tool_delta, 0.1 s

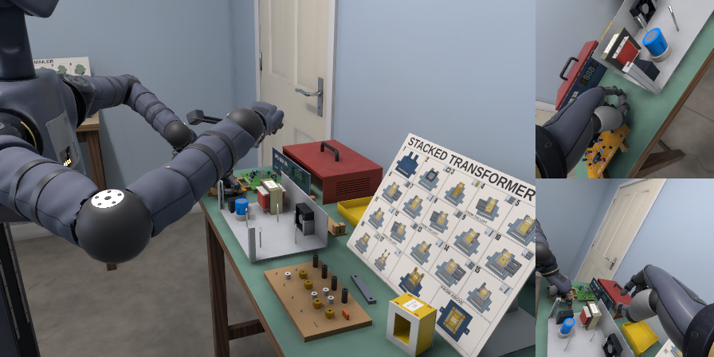R -27 305 1025, 3 75 66, 28 -64 72, 7, tips 15 31 124, 16 62 125, 6 44 75, -9 40 66, -21 39 60. L -145 563 1297, 4 99 14, -100 4 6, 0, tips 33 -78 94, 28 -109 122, 5 -41 64, -10 -37 59, -22 -37 55. Base. Camera 1397, -1 37 93, 100 2 0

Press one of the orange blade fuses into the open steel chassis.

R500500500500500500501t500500500i500501500m499499500r500500500l499500499 L497501500500500512500t500500500i500500501m500500500r500500500l500500501 B500500500
